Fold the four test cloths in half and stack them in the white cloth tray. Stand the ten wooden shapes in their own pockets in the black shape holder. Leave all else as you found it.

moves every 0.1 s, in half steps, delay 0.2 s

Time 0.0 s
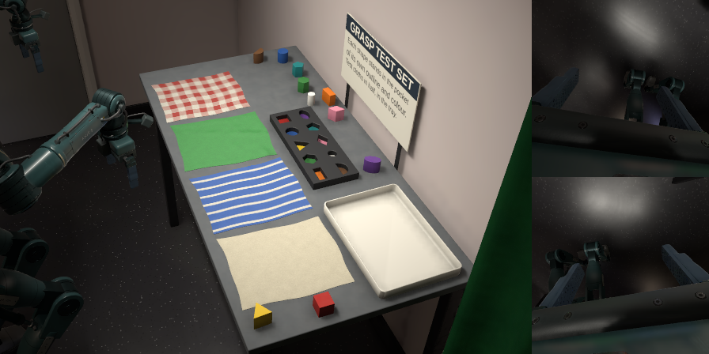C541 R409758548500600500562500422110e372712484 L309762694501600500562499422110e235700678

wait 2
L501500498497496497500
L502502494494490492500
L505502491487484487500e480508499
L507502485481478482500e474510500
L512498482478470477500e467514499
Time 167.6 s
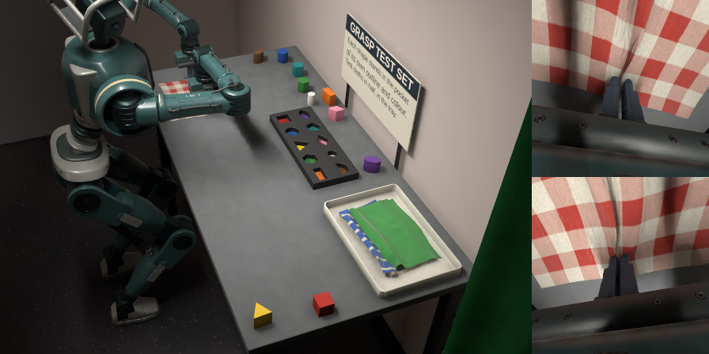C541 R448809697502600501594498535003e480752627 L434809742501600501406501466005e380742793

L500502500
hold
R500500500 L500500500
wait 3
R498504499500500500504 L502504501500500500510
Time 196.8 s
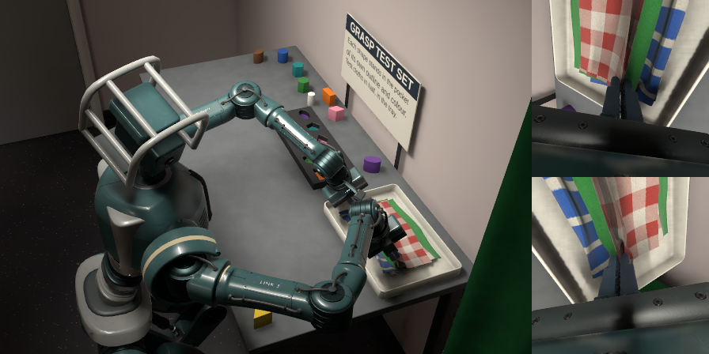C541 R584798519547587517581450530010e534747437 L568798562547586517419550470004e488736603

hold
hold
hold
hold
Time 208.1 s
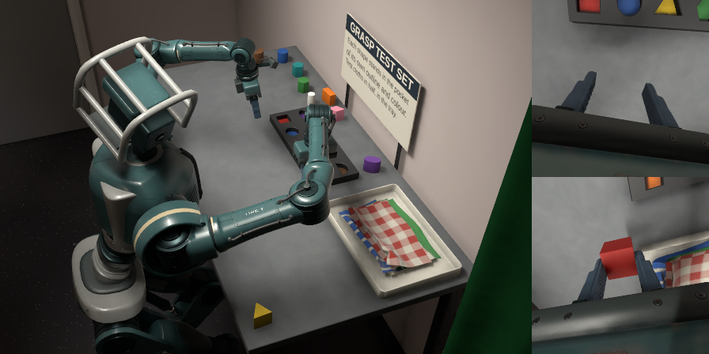C541 R531784580500600500594500534039e524735506 L492777653516599506518503402066e411737669

B500539499
B501540499
B501541499
B500541499
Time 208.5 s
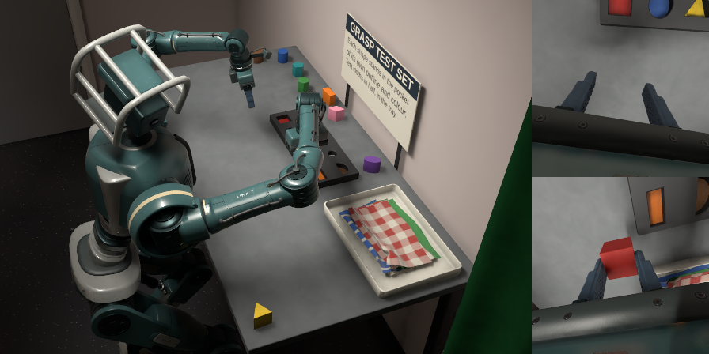C541 R526784594500600500594500534039e519735520 L487777668516599506517503402066e406737684

B500541499
B500542499
B500542499
B500541499
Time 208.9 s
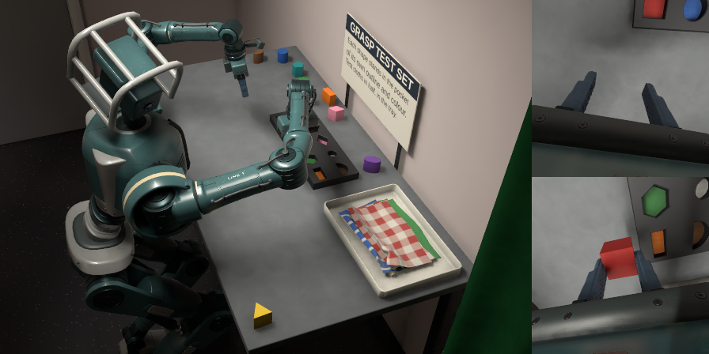C541 R520784610500600500594500533039e513735536 L482777684516599506517503402066e401737701

B500540499
B500539499
B500538499
B500536499
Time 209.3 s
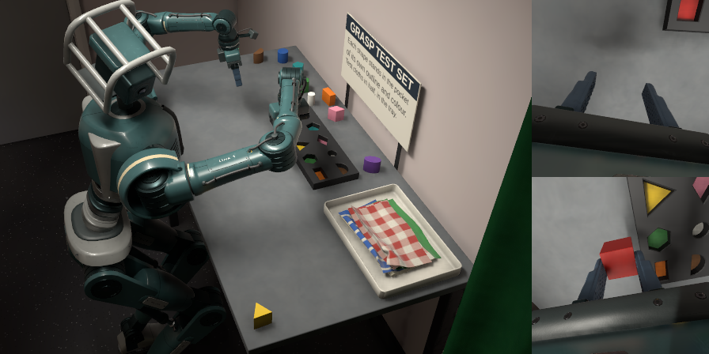C541 R514784625500600500594500533039e507735552 L476777700516599506517503401066e395737716

B500535499
B500533499
B500531499
B500528499
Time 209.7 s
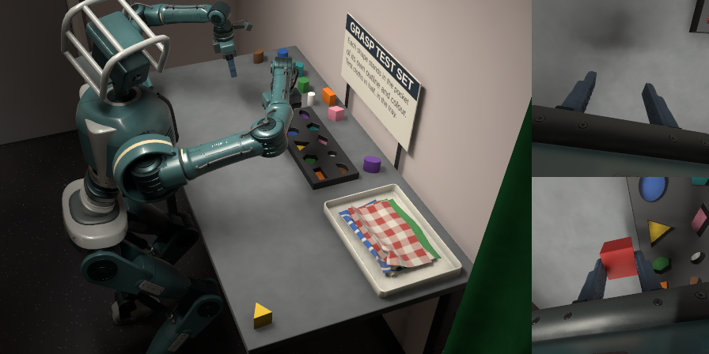C541 R509784639500600500594500533039e502735565 L472777713516599506517503401066e391737730

B500526499
B500523500
B500521500
B500518500
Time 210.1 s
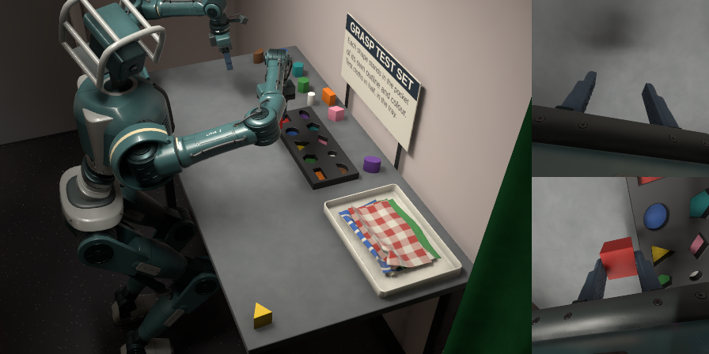C541 R506784650500600500595500533039e498735575 L468777724516599506516503401066e387737740

B500515499
B500511499
B500508500
B500505500
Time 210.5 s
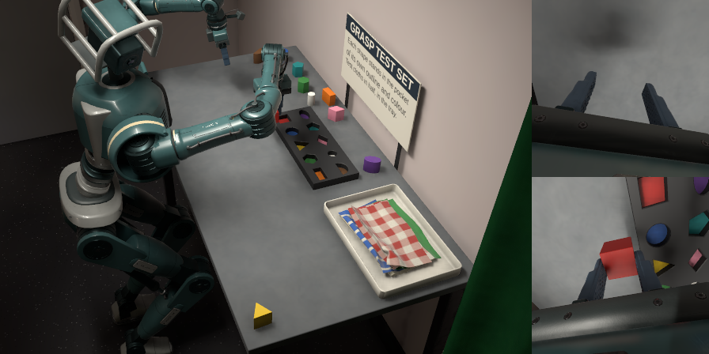C541 R503784656500600500595500533039e496735581 L466777731516599506516503401066e385737747

hold
B502500500
B503500500
B505500500
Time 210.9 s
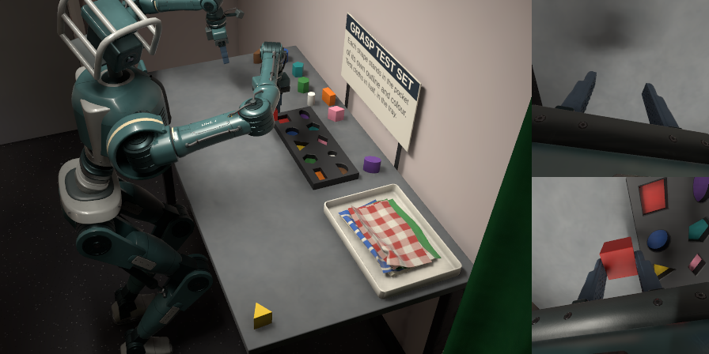C541 R503784658500600500595500533039e496735582 L465777732516599506516503401066e385737748

B506500500
B508500500
B509500500
B510500500
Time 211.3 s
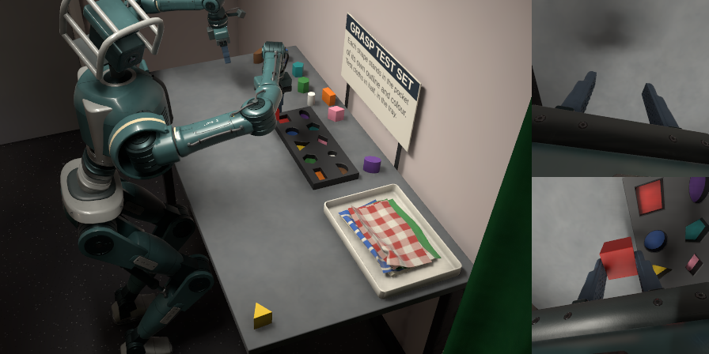C541 R505784659500600500595500533039e498735583 L467777733516599506516503401066e387737749

B510500500
B510500500
B510500500
B510500501
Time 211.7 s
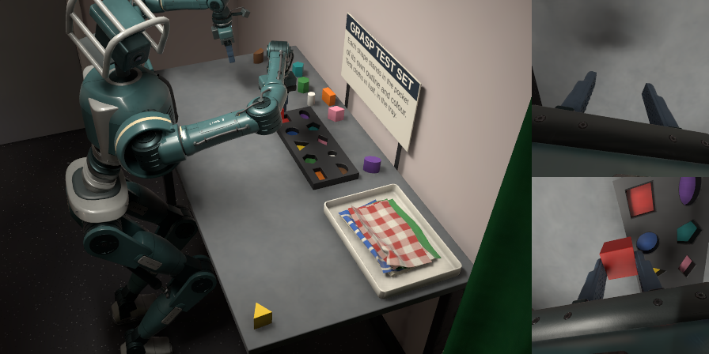C541 R509784660500600500595500533039e502735585 L471777734516599506516503401066e391737750

B509500500
B508500500
B506500500
B504500500
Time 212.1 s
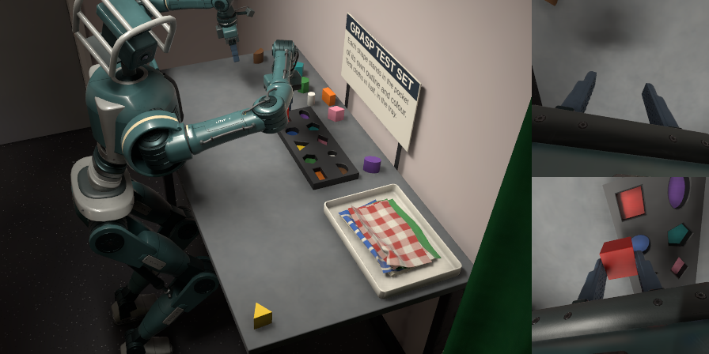C541 R512784661500600500595500533039e505735586 L475777736516599506516503401066e395737751

B503500500
hold
hold
hold
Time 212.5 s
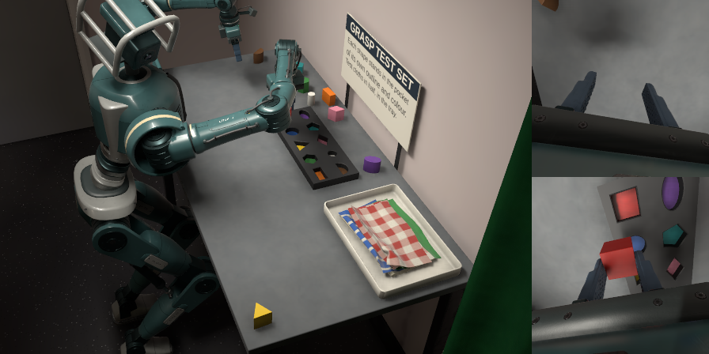C541 R514784662500600500595500533039e507735586 L476777736516599506516503401066e396737752

hold
hold
hold
hold
hold
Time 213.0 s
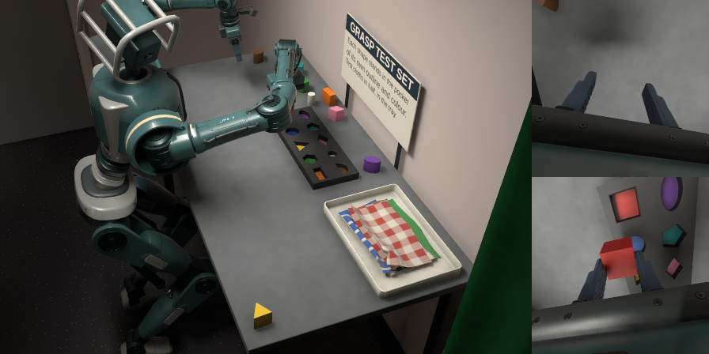C541 R514784662500600500595500533039e507735586 L476777736516599506516503401066e396737752

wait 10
R501506511
R501512524500498500500
R502522538499496502500
R502528548500494500500
R502534554500494500500
R502534551500494500500
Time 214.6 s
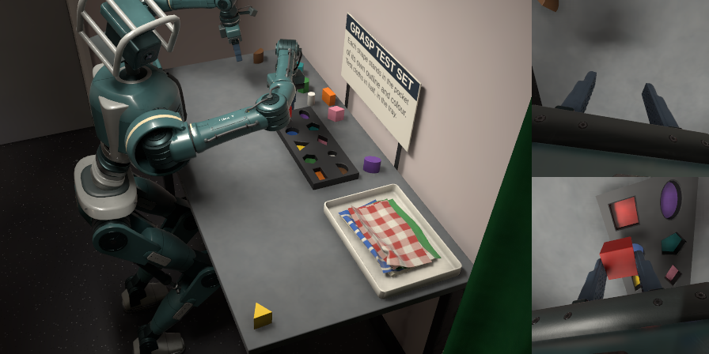C541 R514787668499600499594501534039e505738594 L476777736516599506516503401066e396737752

R503532534
R500528516
R502516504
hold
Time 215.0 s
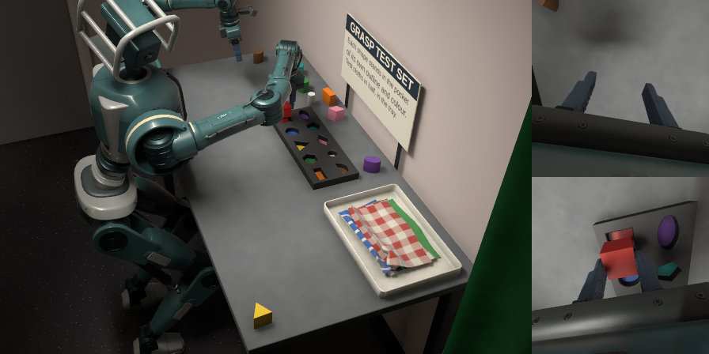C541 R514794676499600499593502537039e502742602 L476777736516599506516503401066e396737752

hold
hold
R500502500
R500504500
R500506500
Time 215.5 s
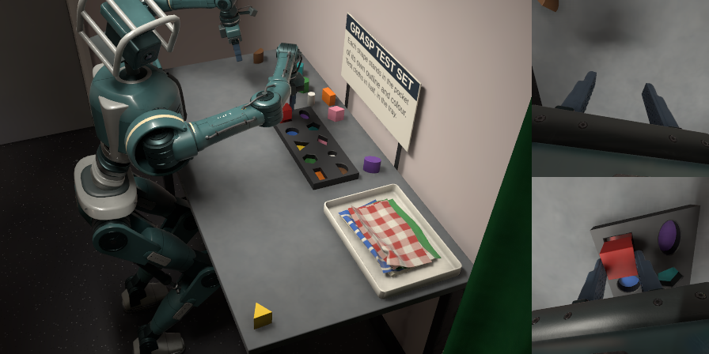C541 R515795677499600499593501537039e502743602 L476777736516599506516503401066e396737752

R499506502
R499508502
R500510500
R500510500
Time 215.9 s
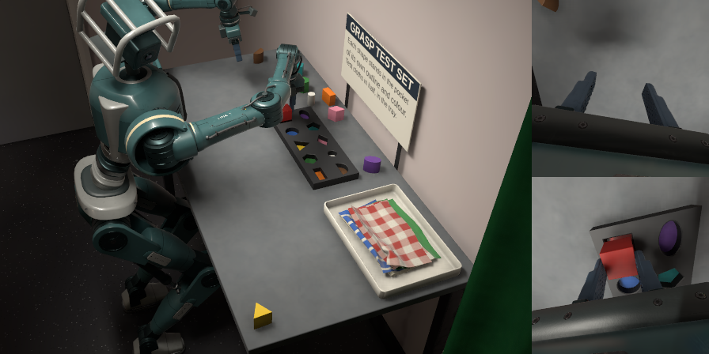C541 R514797677499600499593501537039e502744602 L476777736516599506516503401066e396737752

R500508500
R500508500
R500510500
R500510500
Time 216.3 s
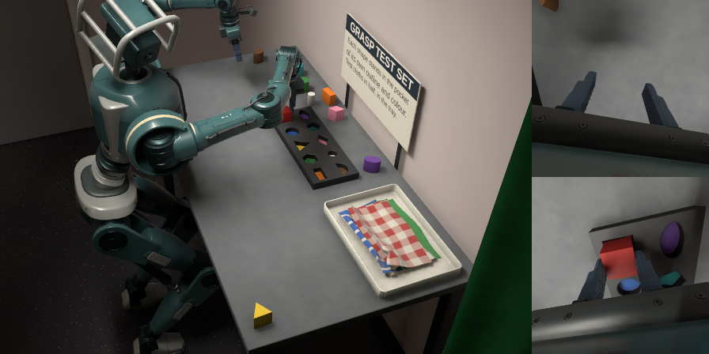C541 R514799677499600499593501537039e502745602 L476777736516599506516503401066e396737752

R500510500
R500510500
R501510498
R500508500
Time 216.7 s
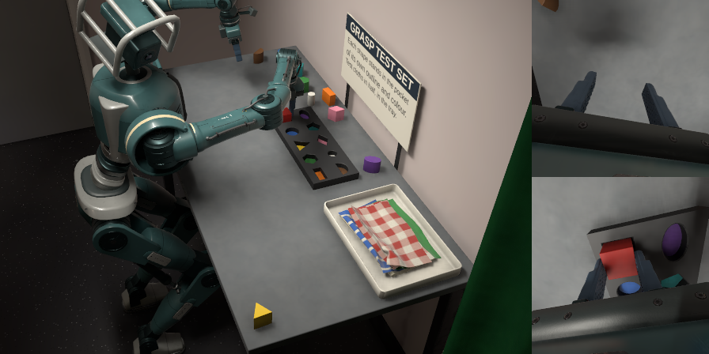C541 R514801677499600499593501537039e502746602 L476777736516599506516503401066e396737752

R500508500e500498500
R500510500e500498503
R500500500e500502500
hold
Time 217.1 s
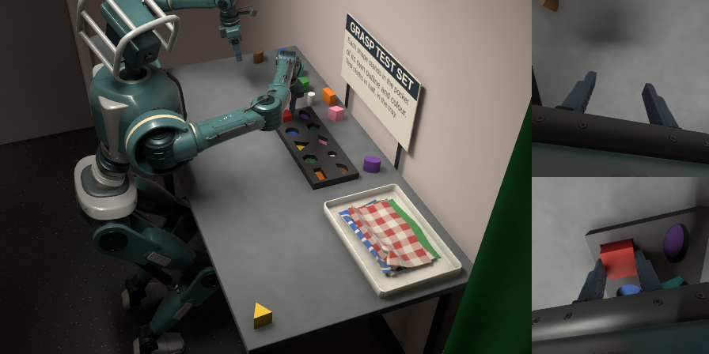C541 R514802677499600499593501537039e502746602 L476777736516599506516503401066e396736752

hold
hold
hold
hold
